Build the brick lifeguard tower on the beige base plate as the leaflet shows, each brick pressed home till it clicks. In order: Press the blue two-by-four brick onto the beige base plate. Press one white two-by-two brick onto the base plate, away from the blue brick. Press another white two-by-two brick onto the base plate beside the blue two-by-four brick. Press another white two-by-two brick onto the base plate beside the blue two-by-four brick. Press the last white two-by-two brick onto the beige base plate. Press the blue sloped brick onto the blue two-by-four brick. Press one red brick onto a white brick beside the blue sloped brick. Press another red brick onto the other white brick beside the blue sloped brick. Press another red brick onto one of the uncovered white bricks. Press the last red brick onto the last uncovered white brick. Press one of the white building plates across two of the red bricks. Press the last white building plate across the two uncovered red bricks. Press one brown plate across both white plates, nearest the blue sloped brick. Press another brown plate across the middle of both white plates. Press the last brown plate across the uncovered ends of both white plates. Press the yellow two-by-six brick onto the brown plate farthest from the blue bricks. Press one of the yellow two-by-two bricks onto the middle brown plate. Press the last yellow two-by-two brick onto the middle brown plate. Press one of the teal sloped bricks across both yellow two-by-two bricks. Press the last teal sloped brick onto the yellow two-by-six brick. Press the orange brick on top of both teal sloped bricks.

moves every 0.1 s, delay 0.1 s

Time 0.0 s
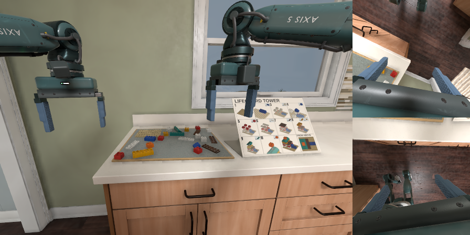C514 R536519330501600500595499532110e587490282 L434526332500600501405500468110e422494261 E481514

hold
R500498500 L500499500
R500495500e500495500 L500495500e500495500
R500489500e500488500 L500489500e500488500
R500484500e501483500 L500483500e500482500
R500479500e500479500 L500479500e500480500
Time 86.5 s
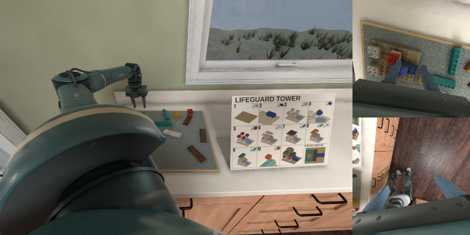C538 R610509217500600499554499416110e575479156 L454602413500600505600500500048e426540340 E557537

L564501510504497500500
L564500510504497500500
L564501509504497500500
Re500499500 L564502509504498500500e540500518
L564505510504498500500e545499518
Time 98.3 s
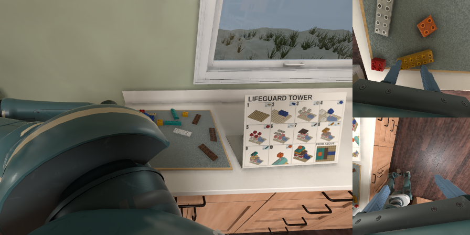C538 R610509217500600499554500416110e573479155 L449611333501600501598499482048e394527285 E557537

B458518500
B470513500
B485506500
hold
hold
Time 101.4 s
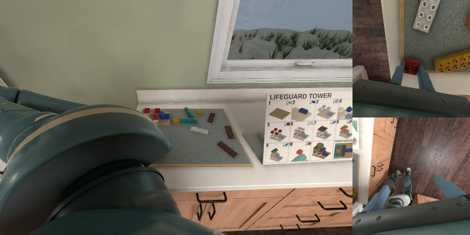C538 R610509217500600499554499416110e576479156 L449616335501600501598499482031e400520295 E557537

L504477545500497500500
L505483557500497500500e508511533
L505493563500496500500e511517541
L505499565500496500500e515518544
L505500566501496500500e519517544
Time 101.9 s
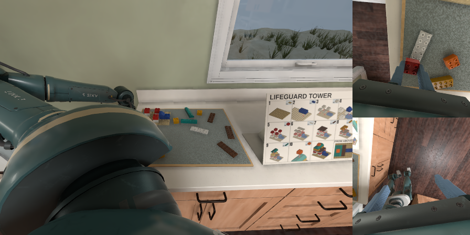C538 R610509217500600499554499416110e576479156 L452610360501600500599499488031e403524307 E557537

L506500566501496501500e523518544
L505500565501496501500
L505501561501496500500
L504501553501497500500
L502501536
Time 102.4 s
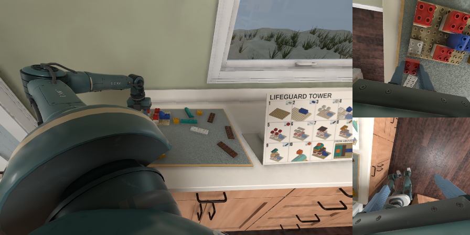C538 R610509217500600499554499416110e576479156 L455610396501600500600499495031e418534333 E557537

L500500520501499501500
L499500508
hold
hold
hold
L499503501
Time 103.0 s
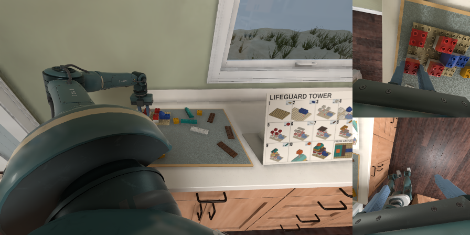C538 R610509217500600499554499416110e576479156 L455610401500600501600500496031e421535336 E557537

L499505501500499500500
L499506500
L499505500
L500502498
L500502497
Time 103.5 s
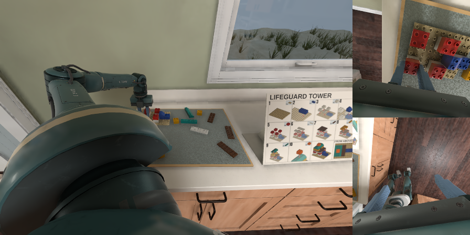C538 R610509217500600499554499416110e576479156 L455612402500600501600500497031e422535336 E557537

L501502499
L501502502
L500502502
L498502501
L498506499
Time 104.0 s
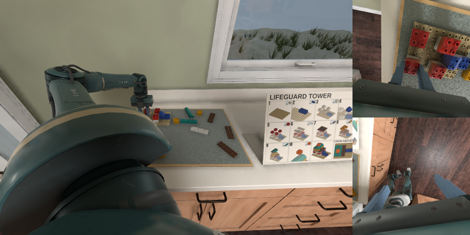C538 R610509217500600499554499416110e576479156 L455612402500600501600500497031e422535337 E557537

L499511499
L499512498
hold
hold
L499505499
L499501500
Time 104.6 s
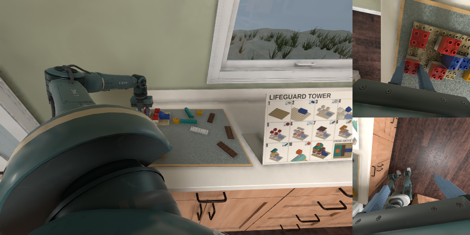C538 R610510217500600500554500416110e576480156 L455613402501600502600499497031e422535337 E557537

L499500500
L500500500500500500510
hold
L500500500
hold
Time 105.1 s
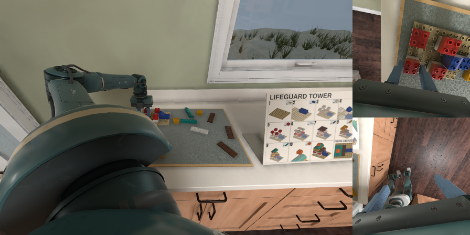C538 R610509217500600499554499416110e576479156 L455613402501600502600499497041e422535336 E557537

hold
hold
L500495500
L500490499
L500484493500501500500
L501482484500503500507e488497489
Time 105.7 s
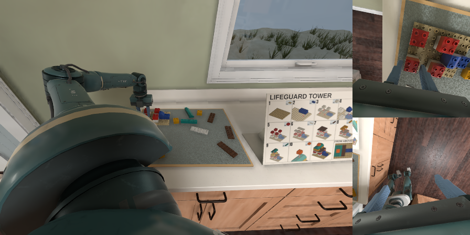C538 R610509217500600499554499416110e576479156 L455609400501600502600499497041e420534335 E557537

L500488469500505500500e481493480
L501497457500506500500e478492475
L500504448499508500500
L502509445499509500500
L501512448499508500500
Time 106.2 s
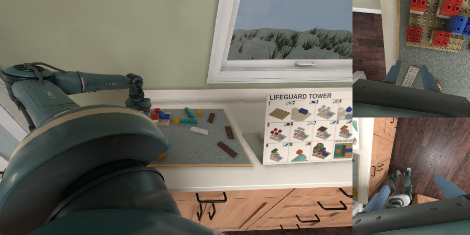C538 R610509217500600499554499416110e576479156 L455607381501600502599500486048e411531325 E557537

L501511457499507500500
L500509471
L500505485500502500500
L500503494
hold
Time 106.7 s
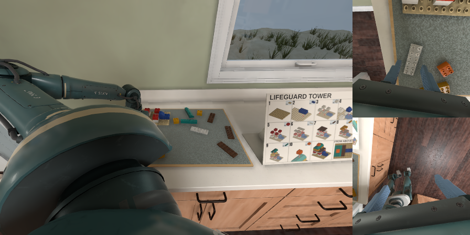C538 R610509217500600499554499416110e576480156 L456611365500600502597500477048e406526315 E557537

L500500500
hold
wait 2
L501507500499501500500
L503513500499502500500e502507506
L502515500500502500500e502505505
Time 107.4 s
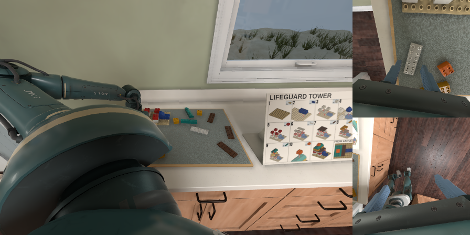C538 R610509217500600499554499416110e576480156 L456612365500600501597500477048e406526316 E557537

L501514500e502502504
L500512500e502501504
L500510500e502503504
L500508500
L500505500
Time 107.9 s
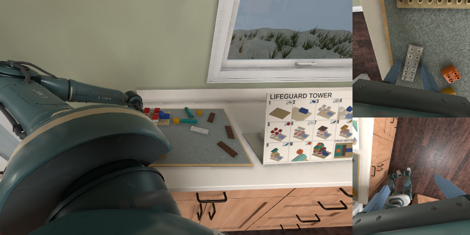C538 R610509217500600499554499416110e576479156 L456619365500600501597500475048e408528319 E557537

L500503500
L500501500
hold
L500500500500500500460
L500500500500500500460
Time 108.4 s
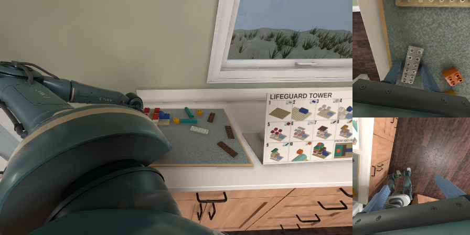C538 R610509217500600499554499416110e576479156 L456620365500600501597500475048e408528319 E557537

L500500500500500500460
L500500500500500500464
hold
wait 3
L501495502500502499500
L501489507500506499500
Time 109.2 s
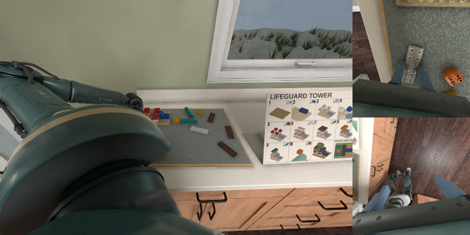C538 R610509217500600499554499416110e576479156 L456620365500600501597500475031e408528319 E557537

L502478517500513500500
L504471527500520501500
L506472536499526501500
L506478541499530500500
L507488543500532500500
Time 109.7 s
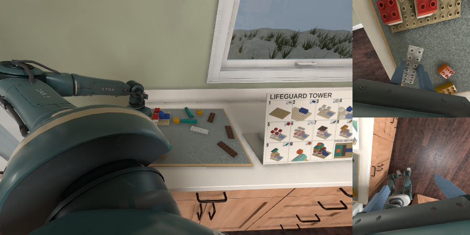C538 R610509217500600499554499416110e576479156 L458608377500600500583500445031e412530325 E557537

L506496543500532500500
L506500543500532500500
L506500544501532500500
L506501543501532500500
L506501542501532500500
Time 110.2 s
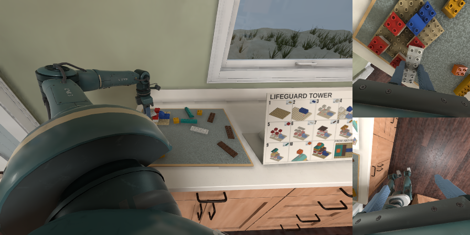C538 R610509217500600499554499416110e576479156 L462606400501600500540500408031e424536338 E557537

L505501539501529500500
L504500533501525501500
L503500522501517501500
L502500512501509500500
hold
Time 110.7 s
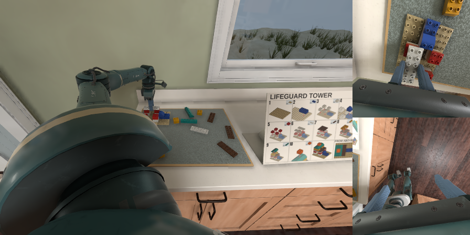C538 R610509217500600499554499416110e575479156 L464606416501600500499500400031e435541346 E557537

hold
hold
L499503501
L498505502
L499506502
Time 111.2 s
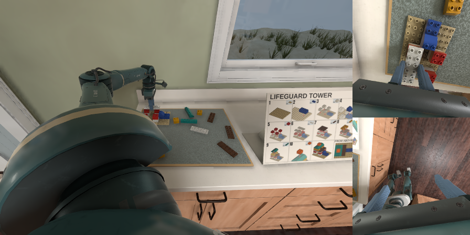C538 R610509217500600499554499416110e576479156 L464606417501600501497501400031e436541347 E557537

L499504501
L498502500
L497501499
L499501498
L502501498
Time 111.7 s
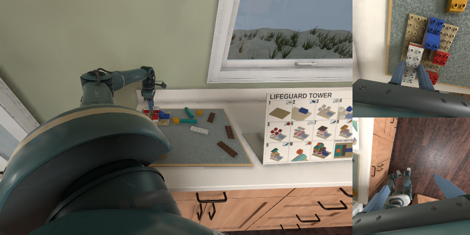C538 R610509217500600499554500416110e576479156 L463608417501600501497501400031e437542347 E557537

L502501501
L501501503
L500505502
L499509499
L499513498
